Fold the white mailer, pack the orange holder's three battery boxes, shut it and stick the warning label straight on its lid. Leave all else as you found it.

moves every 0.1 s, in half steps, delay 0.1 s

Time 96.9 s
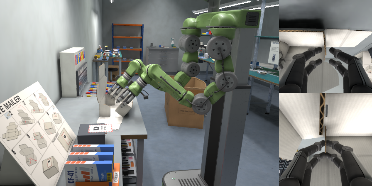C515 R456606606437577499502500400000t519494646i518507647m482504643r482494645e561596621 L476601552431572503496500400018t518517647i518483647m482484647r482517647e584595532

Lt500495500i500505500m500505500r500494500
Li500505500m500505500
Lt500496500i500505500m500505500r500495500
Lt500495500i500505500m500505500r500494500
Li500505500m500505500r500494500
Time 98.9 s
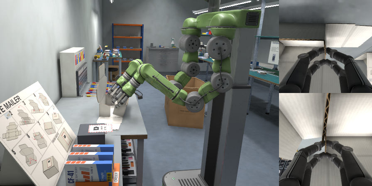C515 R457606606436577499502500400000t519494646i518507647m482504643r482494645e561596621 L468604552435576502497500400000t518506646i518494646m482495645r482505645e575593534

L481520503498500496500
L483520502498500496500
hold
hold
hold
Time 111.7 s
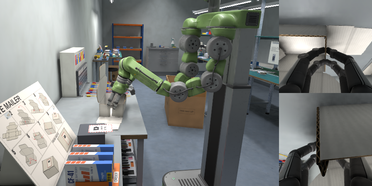C515 R458615605439579496497492400023t518484643i518523645m482517646r482487644e563600622 L464607553465594502496501400000t518506646i518494646m482495645r482504644e554580537

R499500507487500502500t500509497i500477491
R498496505483500502500t500506498i500481492r500520490
R498494505481500503500
R497492504481502503500
R497492504482502504500m500469483r500518491
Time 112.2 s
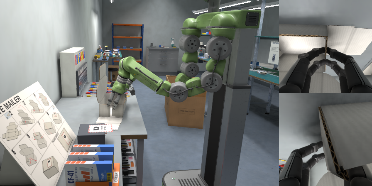C515 R459615606438577486498481402011t518488641i518516643m482516645r482492641e565601624 L464607553465594502496500400000t518506646i518494646m482495645r482504644e554580537

R497492504488502504500i500483492m500469482
hold
R497494504496502502500m500468481
hold
hold
R498494501499502503500
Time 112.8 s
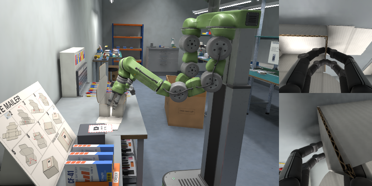C515 R459615606438576482498476403011t518488641i518515643m482517646r482493641e566601624 L464607553465594502496500400000t518506646i518494646m482495645r482504644e554580537

R498496501504502503500r500516492
R498496501508502503500
R497498499510502502500
R497498499509502500500
R497498499507502501500r500517491
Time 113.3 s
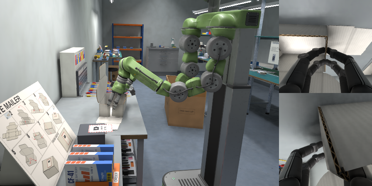C515 R459615606437577488498483402011t518488641i518515643m482515645r482492642e566601624 L463607553465594502496500400000t518506646i518494646m482495645r482504644e554580537

Rr500518491
hold
hold
R498500501496500502500
R498498501494500501500
R499498503491500500500
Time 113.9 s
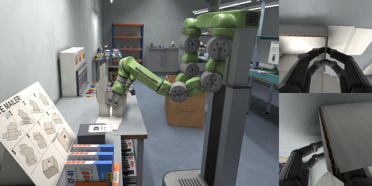C515 R459615606437577490497484401011t518488641i518515643m482515645r482492642e566601623 L463607553465594502496500400000t518506646i518494646m482495645r482504644e554580538

R499496503487500502500
R499496503485502501500m500469481r500517492
R499494503485502501500i500485493
R499494503487502502500
R499496503490502503500
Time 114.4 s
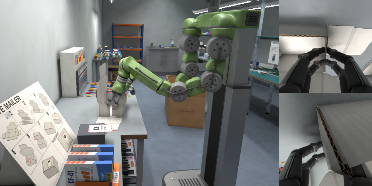C515 R459615606437576482498475403011t518487641i518514643m482516646r482493642e566601624 L463607553465594502496500400000t518506646i518494646m482495645r482505644e554580537

hold
hold
R498496501
Ri500487493m500467479r500516492
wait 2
R498498501498502501500
R498498501501502502500
R498500501505500502500
